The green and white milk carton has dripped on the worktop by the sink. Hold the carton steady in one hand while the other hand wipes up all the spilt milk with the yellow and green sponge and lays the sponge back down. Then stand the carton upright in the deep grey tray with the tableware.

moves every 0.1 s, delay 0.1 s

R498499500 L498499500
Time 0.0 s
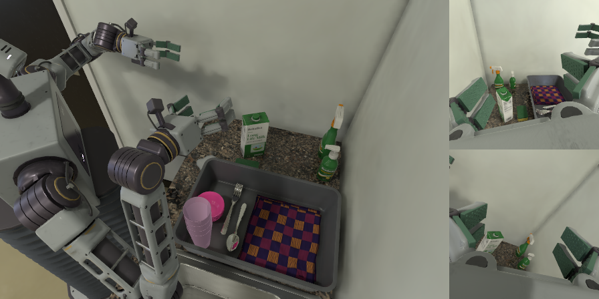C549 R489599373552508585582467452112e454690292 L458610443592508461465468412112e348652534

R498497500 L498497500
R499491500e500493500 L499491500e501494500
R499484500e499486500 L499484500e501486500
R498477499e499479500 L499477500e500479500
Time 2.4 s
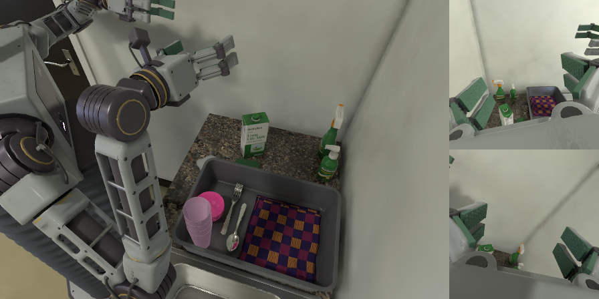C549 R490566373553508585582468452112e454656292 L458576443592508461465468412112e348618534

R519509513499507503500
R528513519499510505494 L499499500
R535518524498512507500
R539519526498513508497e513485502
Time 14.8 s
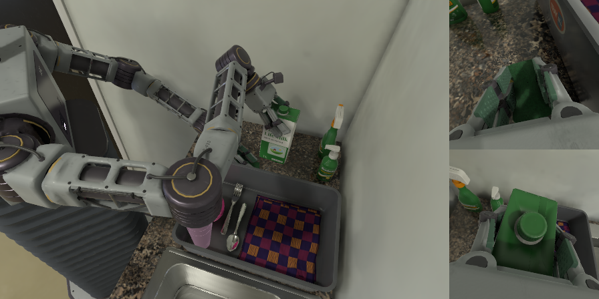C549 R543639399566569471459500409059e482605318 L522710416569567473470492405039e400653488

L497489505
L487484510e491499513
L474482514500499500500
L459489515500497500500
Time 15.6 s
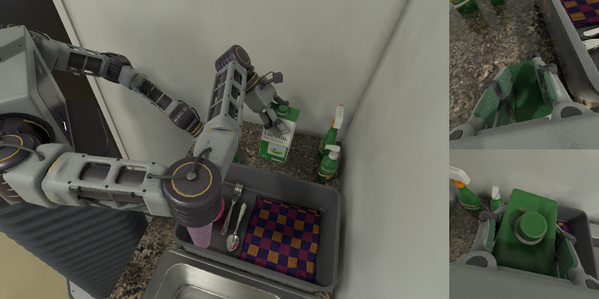C549 R542639399566569471459500409059e482605318 L496704422571566477476492403039e381657503

L463513490500497500500
L479514493
L491513497
L498508500
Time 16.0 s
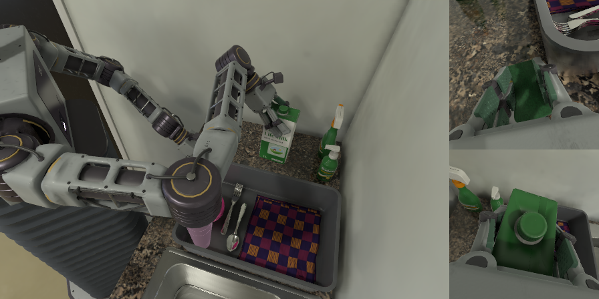C549 R543639399566569471459500409059e482605318 L487710419572566479479492403039e375662503

hold
hold
hold
L499502506
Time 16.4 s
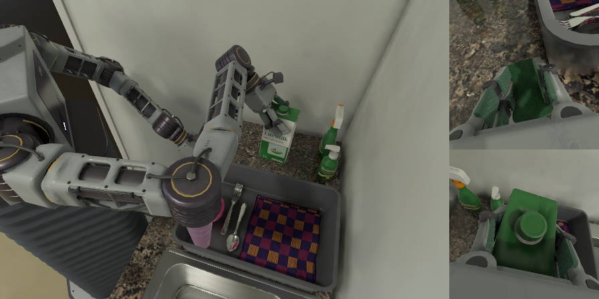C549 R543639399566569471459500409059e482605318 L487710419572566479478492403039e375662503

L501502513
L503501520e496495507
L504501525
L505501528
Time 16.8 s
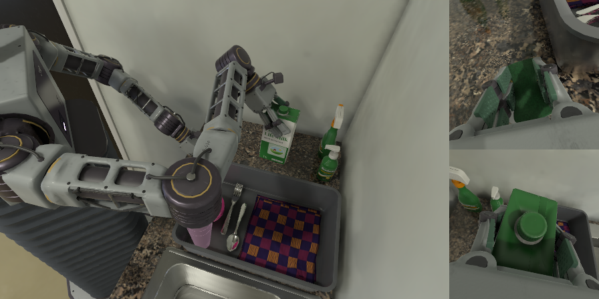C549 R543639399566569471459500409059e482605318 L488710425572566478478491403039e373660506

L505501528
L502501528
L497502525
L488502520
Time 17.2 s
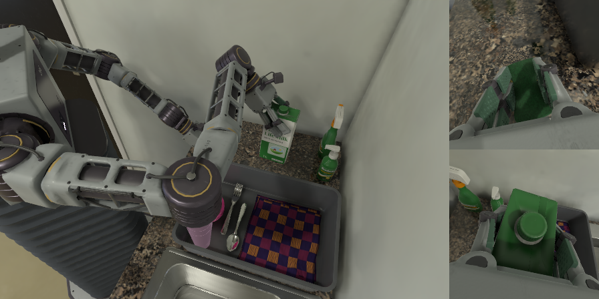C549 R543639399566569471459500409059e482605318 L490710434572566478478491403039e372657509

L479501512
L473501505
L474502499
L480502489
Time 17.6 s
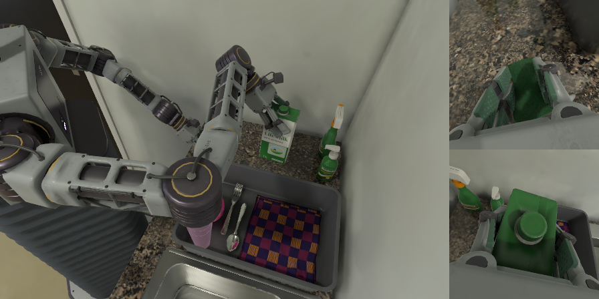C549 R543639399566569471459500409059e482605318 L482710438572566478478492403039e365655514

L487502480
L491502474
L493501472
L493501472
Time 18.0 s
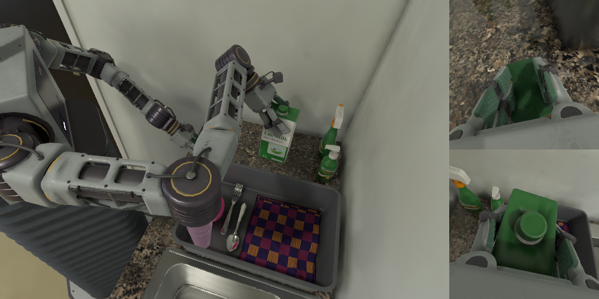C549 R543639399566569471459500409059e482605318 L478710430572566479479492403039e364659511

L493501473
R498497500 L495501474
L499501476e510511485
L507501489e510506490
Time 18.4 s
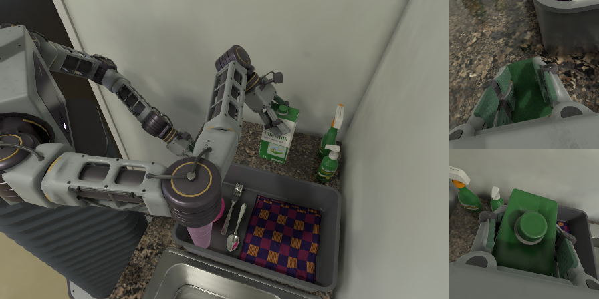C549 R543639399566569471459500409059e482605318 L476710421572566479479492403039e366662507

L514501503
L514501515
L510501522
L506501527
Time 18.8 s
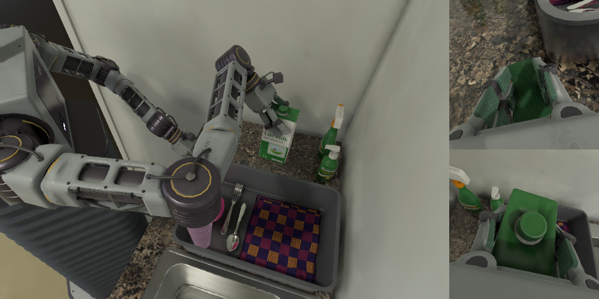C549 R543639399566569471459500409059e482605318 L482710423572566478478492403039e369662506

L505501528
L505501528
L505500528
R498497500 L505496529
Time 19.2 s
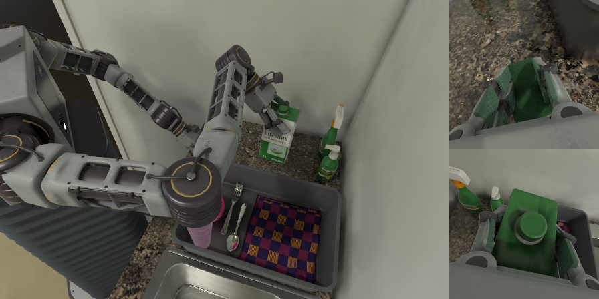C549 R543639399566569471459500409059e482605318 L484710432572566478478491403039e368659510

L507492527
L516487516500501500500
L527484501500502500500
L537486484500503500500
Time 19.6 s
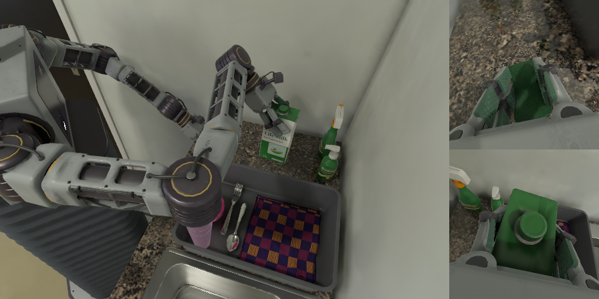C549 R543639399566569470459500409059e482605318 L492706440571566477477491403039e371652513

L542492471500503500500e543501473
L544494465500503500500
L543494466500503500500
L540494469
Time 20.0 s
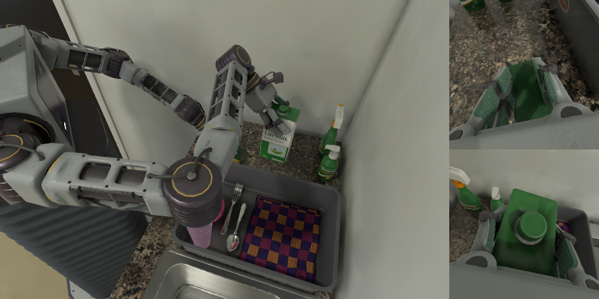C549 R543639399566569471459500409059e482605318 L510704427570567474473491404039e389652501

R497497501 L536495472500502499500
L525496480500502499500
L514497489
L505497495
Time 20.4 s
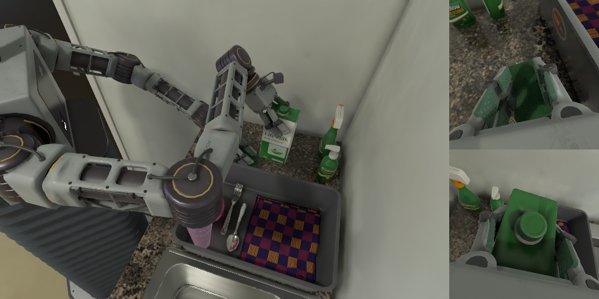C549 R543639399566569471459500409059e482605318 L522704419569567472470491405039e398650492

hold
hold
hold
L493499502
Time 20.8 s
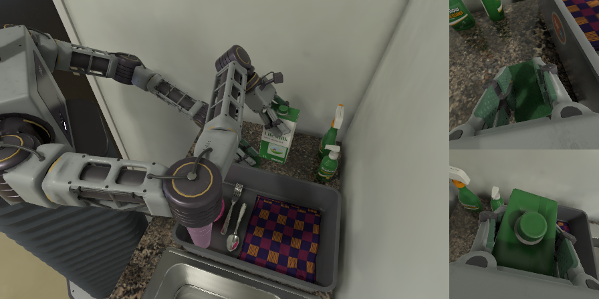C549 R543639399566569471459500409059e482605318 L523703418570566472470491405039e400650491

L486499505
L474499510500499500500
L464499513500498500500
L455501513500497500500
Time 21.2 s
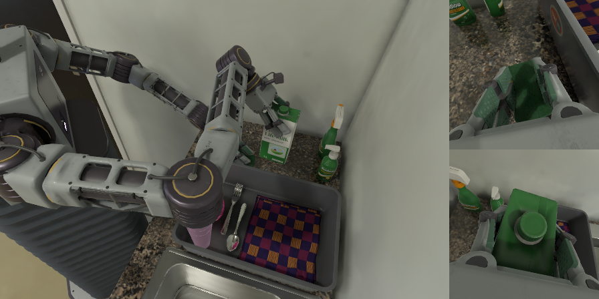C549 R543639399566569471459500409059e482605318 L516703421570566473472491405039e396651495

L450501511500497500500e466513521
L449502506500497500500
L449502501
L451501497500498500500
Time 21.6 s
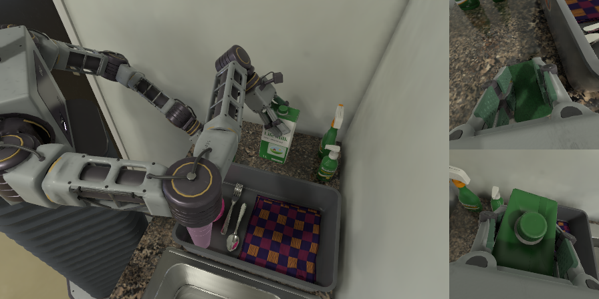C549 R542639399566569471459500409059e482605318 L493704425571566476476491403039e378657506

L452501494500498500500
L459501486500498500500
L465501478
L474505474
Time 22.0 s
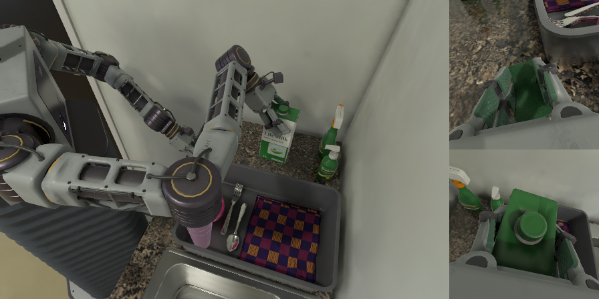C549 R543639399566569471459500409059e482605318 L476705420572566478478491403039e369661508

L482510475
L490513485
L495512494
L497507499
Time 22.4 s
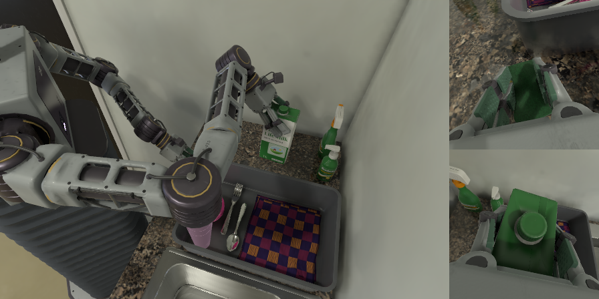C549 R543639399566569471459500409059e482605318 L471709413572566478478492403039e368664505

L497504500
hold
hold
L502502504
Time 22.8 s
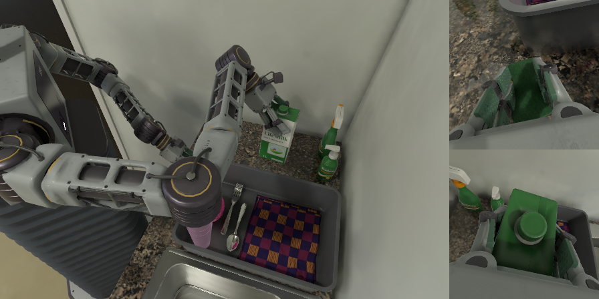C549 R543639399566569471459500409059e482605318 L471710413572566478478492403039e367665504

L507502509
L512501514
L515501518
L516501520e504494504
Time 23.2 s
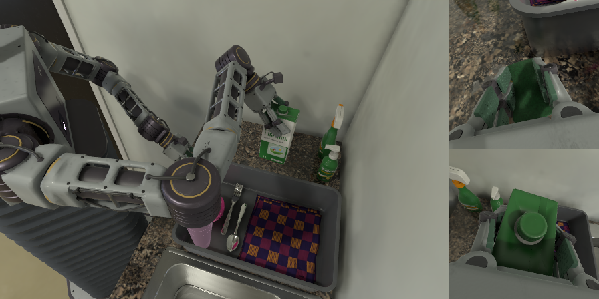C549 R542639399566569471459500409059e482605318 L475710416572566478478491403039e368663505

L516501522e503494504
L513501522
L512501524
L511501524
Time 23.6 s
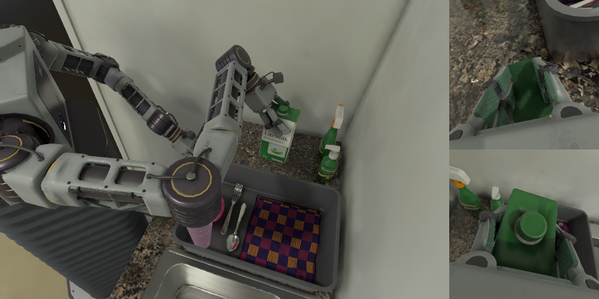C549 R543639399566569471459500409059e482605318 L481711424571566477478491403039e369661507

L512500524
L512498525
L513495524
L519488518501500500500
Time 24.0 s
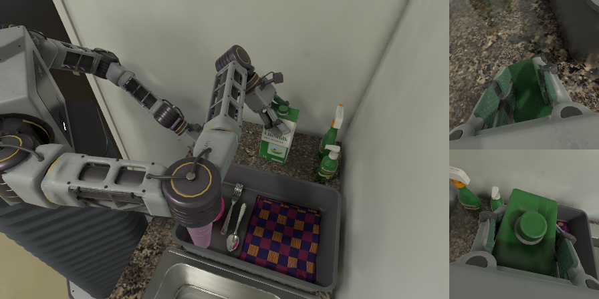C549 R543639399566569471459500409059e482605318 L487710434571566478478491403039e370656511

L526482508501501500500
L536484493500502500500
L542490481500503500500
L544494473500504500500
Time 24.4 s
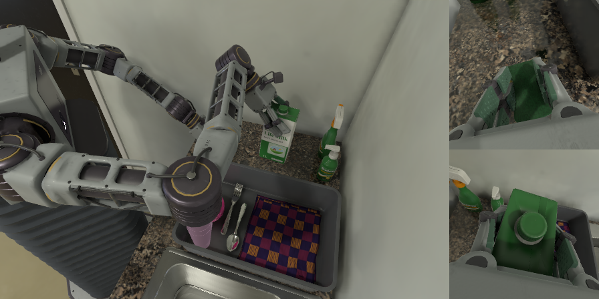C549 R543639399566569470459500409059e482605318 L499705434571567476476491403039e378652510

L542494471500504500500
L538494472500503499500e536497467
L532495475500502499500
L522496482
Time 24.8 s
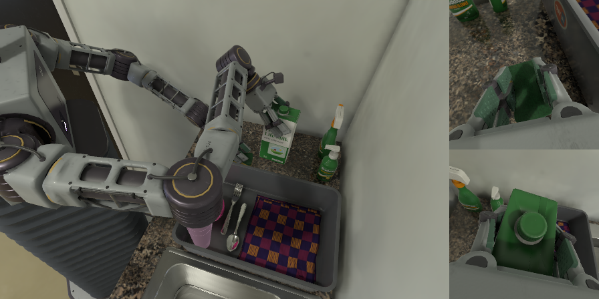C549 R543639399566569471459500409059e482605318 L517704422569567473471491405039e394650498

L513496490500501499500
L505497496
L500498499500500500500
hold
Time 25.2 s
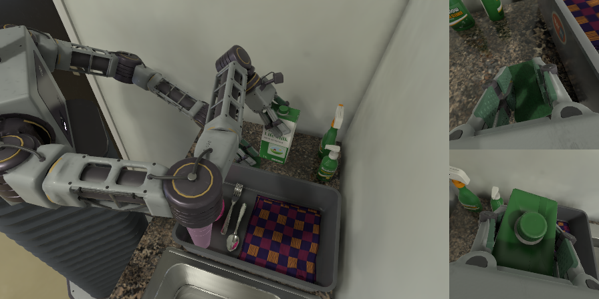C549 R543639399566569471459500409059e482605318 L523703418569566472470492405039e400649491

hold
L498501499
L497505498
L497509497
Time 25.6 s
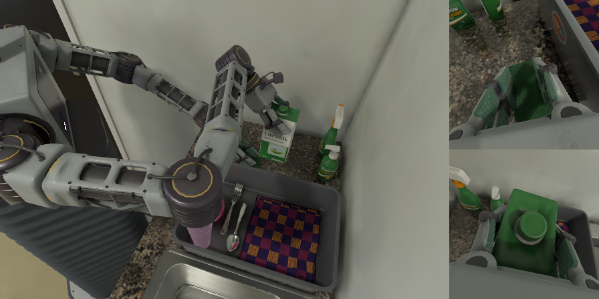C549 R543639399566569471459500409059e482605318 L523704418569567472470491405039e401649491

L497511496
L497510496
L497507497500500500537
L497502499
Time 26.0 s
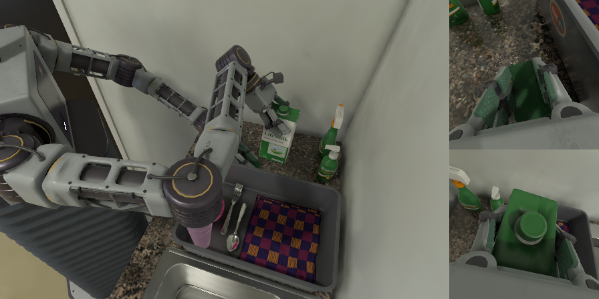C549 R543639399566569471459500409059e482605318 L522709416569567472470491405039e400651489

hold
hold
hold
hold
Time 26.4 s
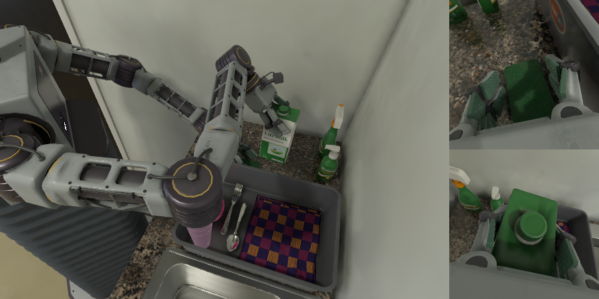C549 R543639399566569471459500409059e482605318 L522710416569567472470491405076e400651488

hold
hold
hold
L499494502
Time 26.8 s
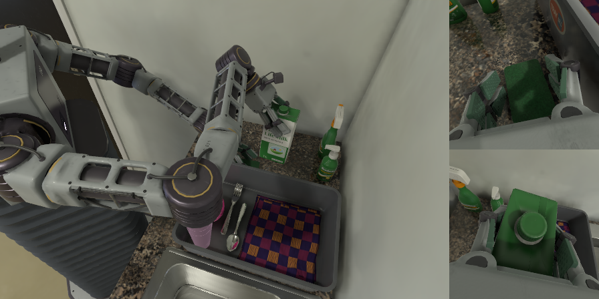C549 R543639399566569471459500409059e482605318 L522710416569567472470491405076e400651488

L499488504
L499478507
R497497500 L500470512
R492497500 L501464518501500499500
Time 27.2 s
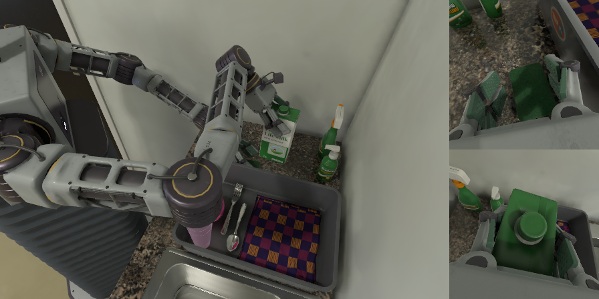C549 R543639399566569471459500409059e482605318 L522704418569567472470491405076e400649490

R486497499500499500500 L502463523502500499500
R476498497500498500500e499498492 L504464529503500499500
R466500494500497500500e498492488 L505466534504500499500e502487509
R457502491500497500500e497493486 L505471533504500499500e498484513
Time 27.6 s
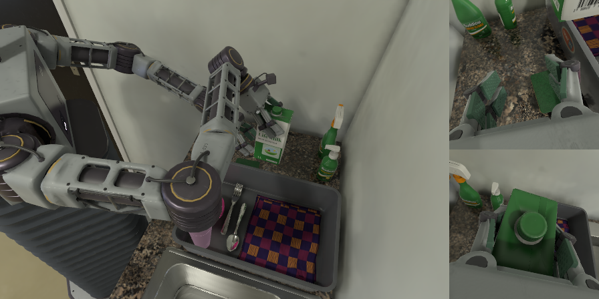C549 R536640398567569472461500408059e482604316 L525690428570567475470495405076e400642498

R452504491500497500500e497492487 L503476528503501499500e501488508
R450508490e497492489 L503482520503500499500e501488507
R450508490499498501500e497487491 L501489513
R450510489499498501500e497483494 L500494506e502495501
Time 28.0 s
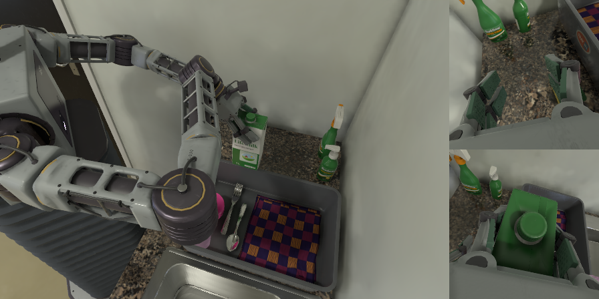C549 R517643394568569475465501406059e480601308 L527681439571567478470500405076e399637503

R451511489500498500500e497478496
R458510491500499500500e499479499 L499495501500500499500
R466516492499499501500e500492504
R481515496
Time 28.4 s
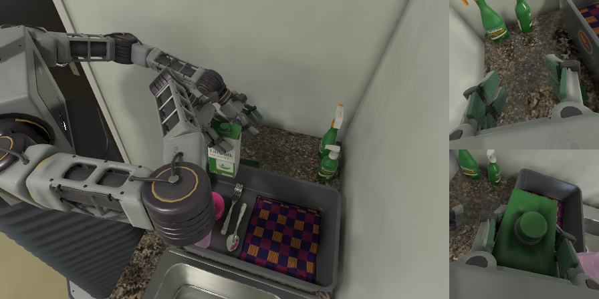C549 R497650390569569478469500405059e479593306 L527680440571567478470500405076e399635503

R492511499
R498504501 L499498500
hold
hold
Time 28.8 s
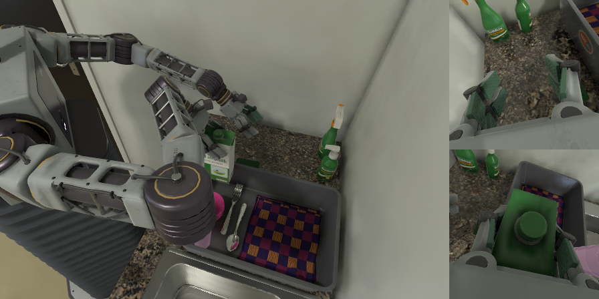C549 R496653389568569477469500405059e479594307 L527681440571567478470500405076e399636503

R497497500
hold
hold
R498503500
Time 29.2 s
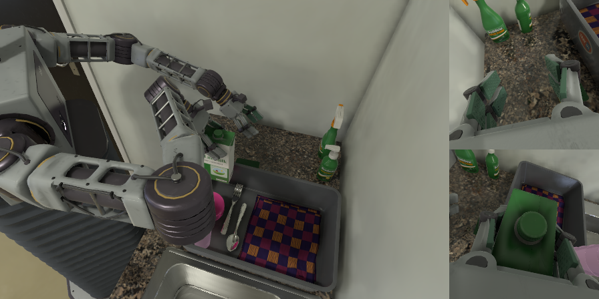C549 R496653389569569477469500405059e479594307 L527680440571567478470500405076e399636503

R499510500
R499519499
R498524499
R497527499
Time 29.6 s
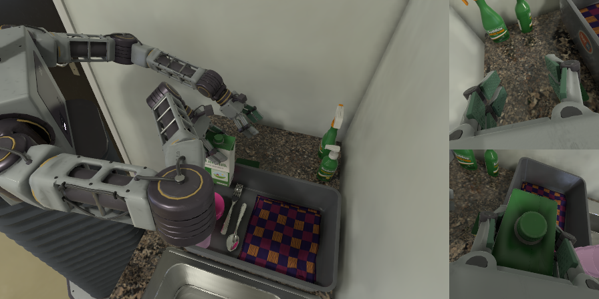C549 R496661389569569477469500405059e479598307 L527680440571567478470500405076e399636503

R498527500
R498527500e502511508
R498526500e502510508
R498521500e502509505
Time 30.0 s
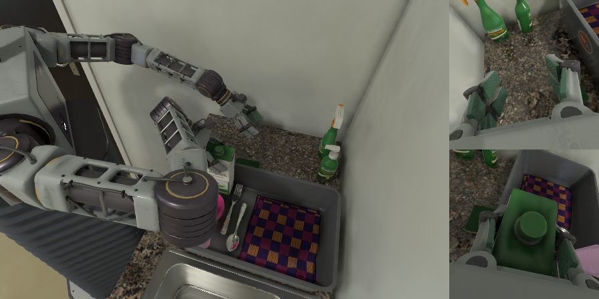C549 R496674389569569477468500405059e480603310 L527681439571567478470500405076e399636503

R498514501e501507505
R498512501e501506505
R497510500e501504505
R498509500
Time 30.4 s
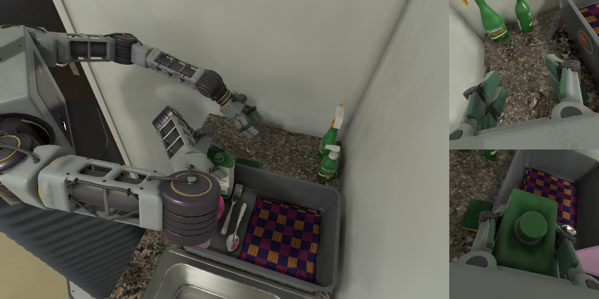C549 R496680389569569477468500405059e481605311 L527680440571567478470500405076e399635503

R498507500
R498505501
hold
R499505501500500501500
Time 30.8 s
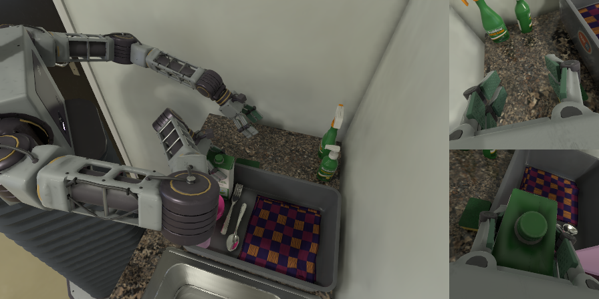C549 R496681388569569477468500405059e481605311 L527680439571567478470500405076e399635503

hold
hold
R498502500
R498501500501500501531
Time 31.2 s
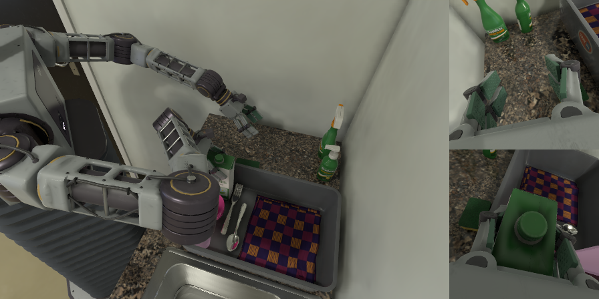C549 R496681389569569477468500405059e481605312 L527680440571567478470500405076e399635503

hold
R499499501
hold
hold
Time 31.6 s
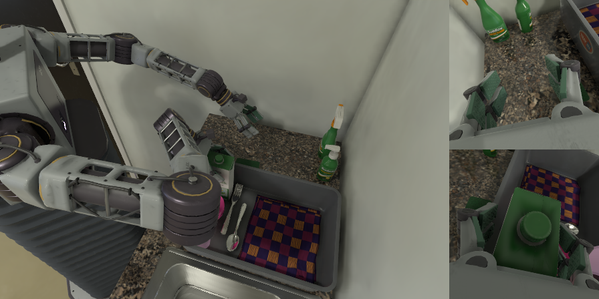C549 R496681389568570477468500405090e481606311 L527680440571567478470500405076e399635503

hold
hold
hold
R498498500
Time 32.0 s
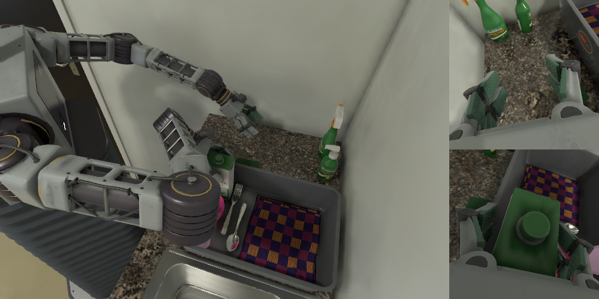C549 R496681389568570477468500405090e481606311 L527680440571567478470500405076e399635503

R498493500
R497486500
R497475501
R496465501
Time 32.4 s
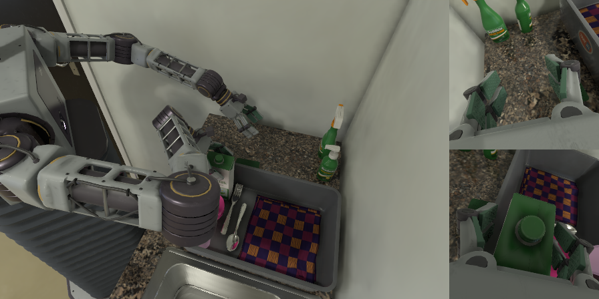C549 R496678389568570478468500405090e481605310 L527680440571567478470500405076e399635503

R495458501
R491457503e499481501
R482460509e501468514
R472464514e501459527
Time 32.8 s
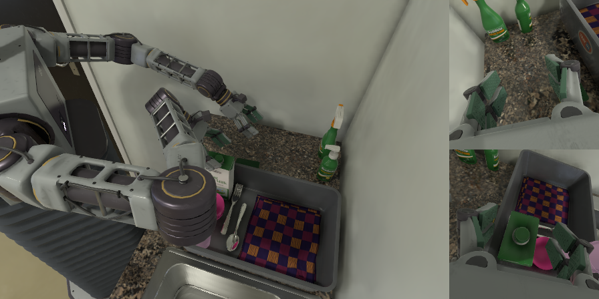C549 R493661390568570478469501405090e480598308 L527680439571567478470500405076e399635503

R466470517e499456535
R466477517e497460536
R474486512e496472528
R483491507e496481519
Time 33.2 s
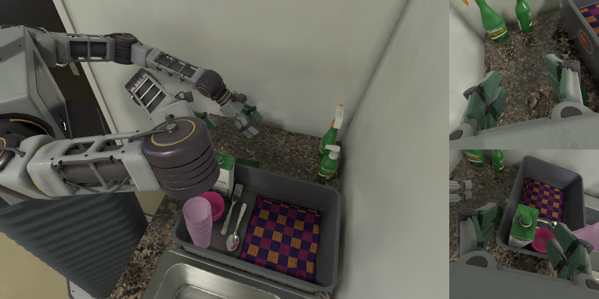C549 R480650397569569477469500405090e479579323 L527680440571567478470500405076e399635503

R492496503
R497497501
hold
hold
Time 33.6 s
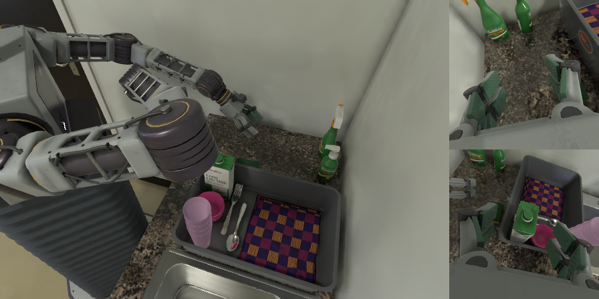C549 R478649398568569477468500405090e479576325 L527680440571567478470500405076e399635503

hold
hold
hold
hold
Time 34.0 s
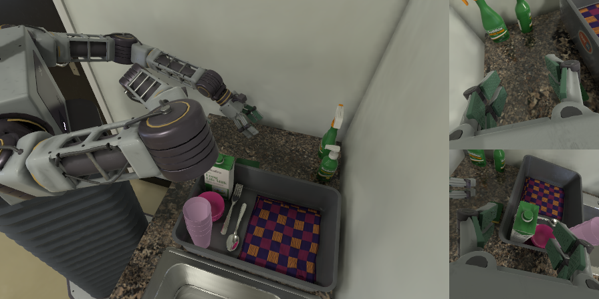C549 R478649398568570477468500405090e479576325 L527680440571567478470500405076e399635503

hold
hold
hold
hold
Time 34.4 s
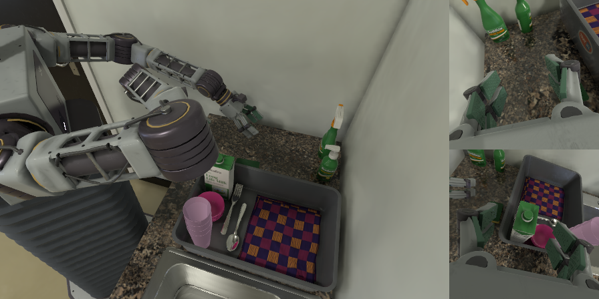C549 R478649398568570477468500405090e479576325 L527680440571567478470500405076e399635503

hold
hold
hold
hold
